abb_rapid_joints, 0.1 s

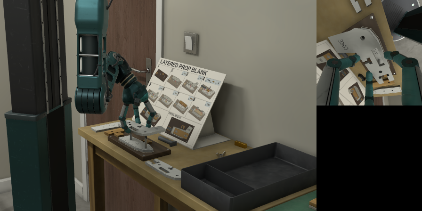R joints -99 -15 126 -48 -108 -90, 142 222 94, 10 12 -99, -99 9 -8, 61, tips 0 -34 153, 42 24 153, -29 17 153. Torso joints 811. Base. Camera 640 -1246 607, -27 92 -27, 96 28 1
MoveAbsJ [-98.5,-15.1,125.7,-48.2,-108.2,-90.5], vmax, fine, tool0;
g_MoveTo 60.7;
Set_thumb [0.0,-33.6,153.1];
Set_index [41.9,24.2,152.6];
Set_middle [-29.4,17.0,153.4];
Set_torso [811.2];
Set_base [0.0,0.0,0.0];

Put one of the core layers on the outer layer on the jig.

MoveAbsJ [-99.1,-15.6,125.6,-48.5,-107.8,-89.4], vmax, fine, tool0;
g_MoveTo 45.7;
Set_thumb [0.0,-31.6,152.4];
Set_index [27.8,15.7,149.7];
Set_middle [-25.7,15.1,152.6];
